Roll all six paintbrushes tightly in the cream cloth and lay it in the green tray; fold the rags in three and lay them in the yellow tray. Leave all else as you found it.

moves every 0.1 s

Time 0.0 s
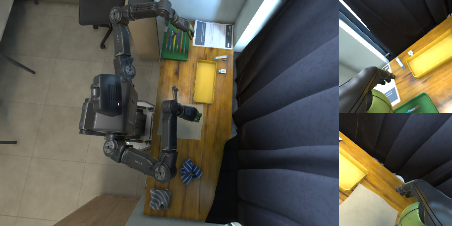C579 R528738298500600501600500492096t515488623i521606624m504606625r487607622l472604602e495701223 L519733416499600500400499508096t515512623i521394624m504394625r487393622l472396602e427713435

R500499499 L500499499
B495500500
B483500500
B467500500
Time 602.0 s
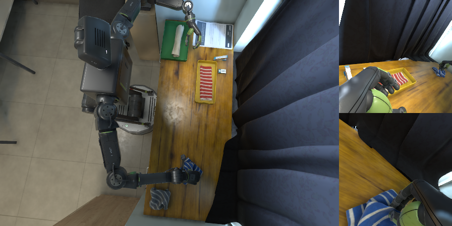C579 R536776211500600500598500479000t515541623i520555625m504555625r487550622l472552609e437713215 L534745410464550421409499541035t515479625i521428625m504428625r487428622l473425610e456714475

R498477502
R498472502
R498467503
R497464505
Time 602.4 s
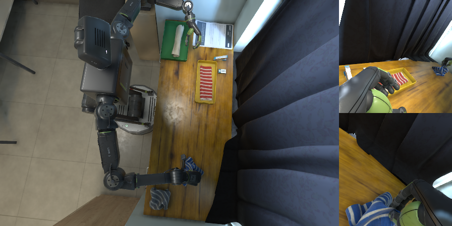C579 R535765212500600500598500479000t515541623i520555625m504555625r487550622l472552609e436710214 L534745410464550421409499541035t515479625i521428625m504428625r487428622l473425610e456714475

R497463509
R496465513
R495468518500498500500
R494471522500497500500
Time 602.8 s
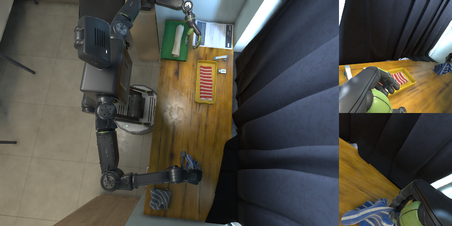C579 R534751217500600500598500480000t515541623i520555625m504555625r487550622l472552609e434707213 L533745410464550421409499541035t515479625i521428625m504428625r487428622l473425610e456714475

R493475526500496501500
R493479529500496501500
R493481532500496500500
R493483533500496500500
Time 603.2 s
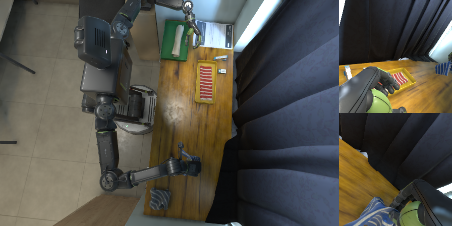C579 R531742230500600500599500486000t515541623i520555625m504555625r487550622l472552609e434706213 L533745410464550421409499541035t515479625i521428625m504428625r487428622l473425610e456714475

R492483533500496500500
R492484533501496500500
R492484533501496500500
R493484533500495500500e511497502
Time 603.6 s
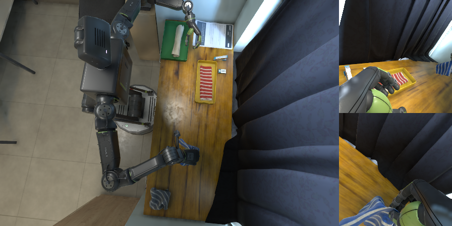C579 R529736242500600500600500491000t515541623i520555625m504555625r487550622l472552609e437705214 L533745410464550421409499541035t515479625i521428625m504428625r487428622l473425610e456714475

R493484532500495500500e511497502
R492484533500496500500e514496503
R492485533500496500500
R494486534500496500500
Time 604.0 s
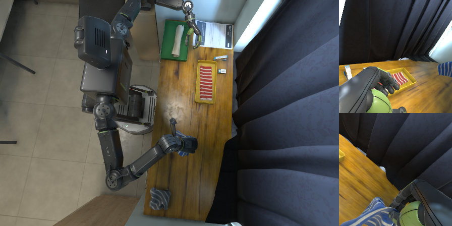C579 R525729258500600500600500498000t515541623i520555625m504555625r487550622l472552609e442704215 L533745410464550421409499541035t515479625i521428625m504428625r487428622l473425610e456714475

R495489535500496500500
R495491535500496501500
R496493535501497500500
R497495536501497500500
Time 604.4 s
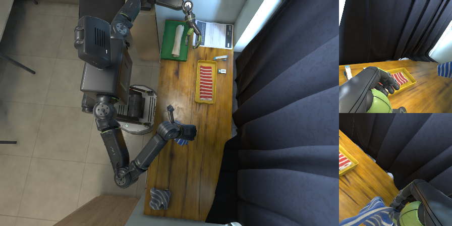C579 R524725273500600500600500503000t515541623i520555625m504555625r487550622l472552609e452704218 L534745410464550421409499541035t515479625i521428625m504428625r487428622l473425610e456714475

R498496536500497500500
R499498536500497500500
R499499536500497500500
R498499536500497500500
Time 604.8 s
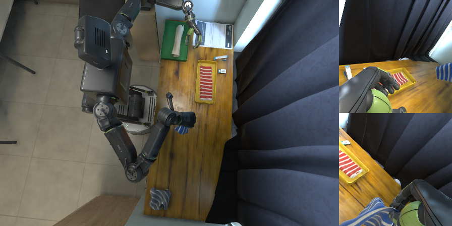C579 R523724289500600500600500508000t515541623i520555625m504555625r487550622l472552609e464704225 L534745410464550421409499541035t515479625i521428625m504428625r487428622l473425610e456714475

R498499536500497500500
R499499536501497500500
R499499536501497500500
R499499536500497500500
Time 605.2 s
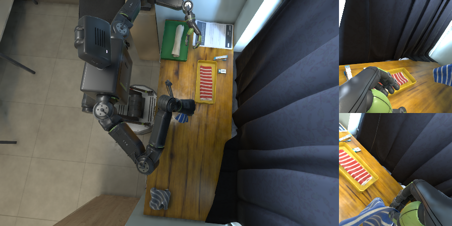C579 R523724305500600501599500512000t515541623i520555625m504555625r487550622l472552609e476703234 L534745410464550421409499541035t515479625i521428625m504428625r487428622l473425610e456714475

R498499536500497500500
R499499536500497499500
R499499535500497499500
R499499535500497500500
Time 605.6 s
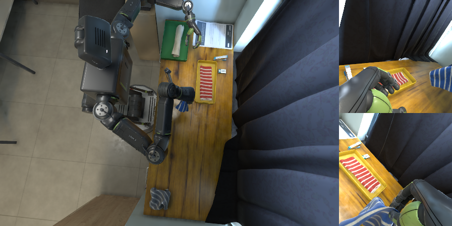C579 R523724321500600500599500517000t515541623i520556625m504555625r487550622l472552609e487702245 L534745410464550421409499541035t515479625i521428625m504428625r487428622l473425610e456714475

R498499536501497500500
R498499536501497500500
R499499535500497500500
R499498535500497499500
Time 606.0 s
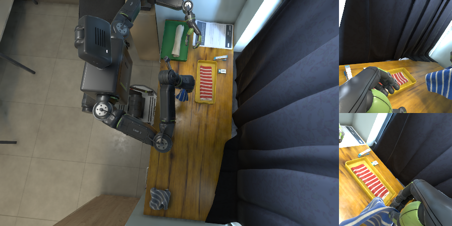C579 R523724337499600500598501521000t515541623i520556625m504555625r487550622l472552609e494700259 L534745410464550421409499541035t515479625i521428625m504428625r487428622l473425610e456714475

R499499536500497499500
R498499535501497500500
R498499531501498500500
R499499527500498500500e506491525
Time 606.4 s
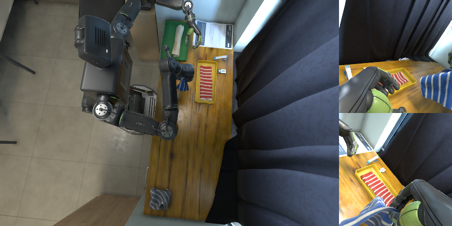C579 R523724352500600500597500525000t515541623i520556625m504555625r487550622l472552609e499698272 L534745410464550421409499541035t515479625i521428625m504428625r487428622l473425610e456714475

R499499523500498500500e503484518
R499499518
R498498513501499499500
R499498509
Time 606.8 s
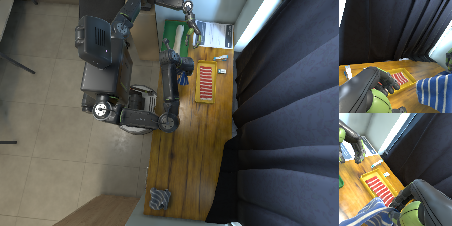C579 R523724360499600500596501527000t515541623i520556625m504555625r487550622l472552609e500693279 L533745410464550421409499541035t515479625i521428625m504428625r487428622l473425610e456715475

R499499504
hold
hold
hold
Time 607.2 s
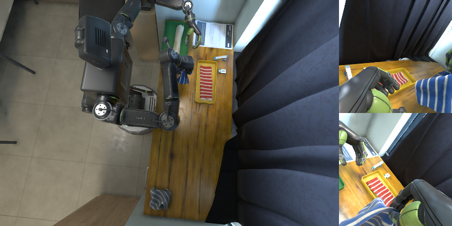C579 R523724362500600500596500527000t515541623i520556625m504555625r487550622l472552609e500693280 L534745410464550421409500541035t515479625i521428625m504428625r487428622l473425610e456715475

hold
hold
hold
hold
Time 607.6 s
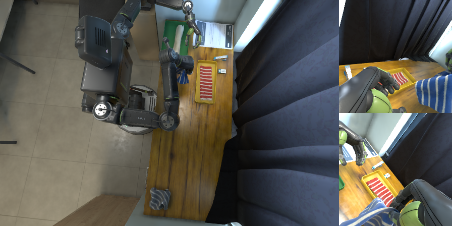C579 R523724362500600500596500527000t515541623i520556625m504555625r487550622l472552609e500693280 L534745410464550421409500541035t515479625i521428625m504428625r487428622l473425610e456715475

hold
R499499498
hold
hold
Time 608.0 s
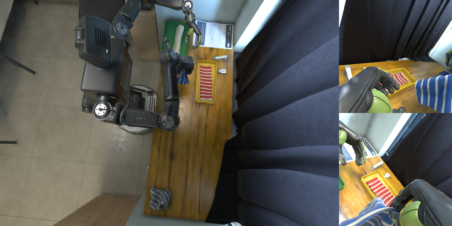C579 R523724362500600500596500527000t515541623i520556625m504555625r487550622l472552609e500693280 L534745410464550421409499541035t515479625i521428625m504428625r487428622l473425610e456715475

hold
hold
hold
hold
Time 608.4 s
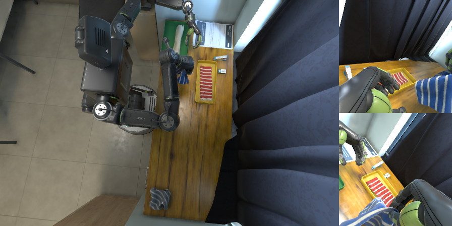C579 R523724362500600500596500527000t515541623i520556625m504555625r487550622l472552609e500693280 L534745410464550421409499541035t515479625i521428625m504428625r487428622l473425610e456715475

hold
hold
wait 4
R499497499500497500500 L499499497498501501500
R499496499500495500500 L500500495497502502500
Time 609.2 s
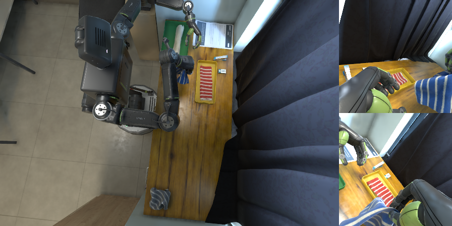C579 R523724362500600500595500530000t515541623i520556625m504555625r487550622l472552609e500693279 L533745409463548421409499542035t515479625i521428625m504428625r487428622l473425610e456715475

R499494498500493500500 L500502493495503504500
R500493498500491500500 L501502491493503505500
R500492498500488500500 L501503488492504505500
R500491498500487500500 L501504486491505506500
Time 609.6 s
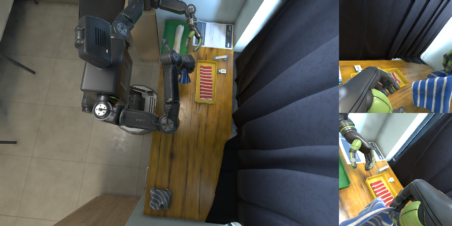C579 R523721362500600500590500544000t515541623i520556625m504555625r487550622l472552609e500693277 L534746405456537418412498547035t515479625i521428625m504428625r487428622l473425610e461719472

R500489498500486500500 L500505485490506507500
R500489498500485500500 L500505485489506507500e514522485
R500490498500485500500 L501505485489505507500e513526483
R500490499501486501500 L501505485489505508500e512525482
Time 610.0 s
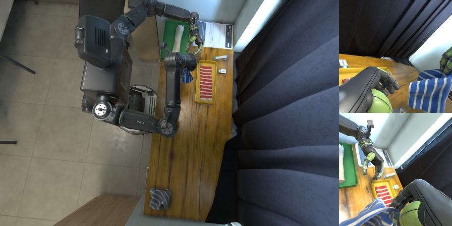C579 R524717361500600500578500562000t515541623i520556625m504555625r487550622l472552609e499693274 L534748399446518418416497554035t515479625i521428625m504428625r487428622l473425610e467728466

R500490499501486501500 L500505485490505508500e513525481
R500489498500485500500 L500504485490506507500e512524479
R500489498500485499500 L500505485489506507500e512524477
R500489498500485500500 L501505485489505507500e511524476
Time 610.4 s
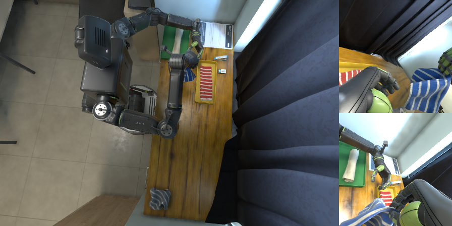C579 R524713361500600500563500578000t515541623i520556625m504554625r487550622l472552609e499693272 L535750393438498421421497562035t515479625i521428625m504428625r487428622l473425610e472738458

R500490498500486500500 L501505484490505507500e510523475
R500490498500486500500 L500504484490505507500e510521475
R500491498500487500500 L499503486491505506500e509517477
R500493499500490500500 L499503489493504505500e508513480
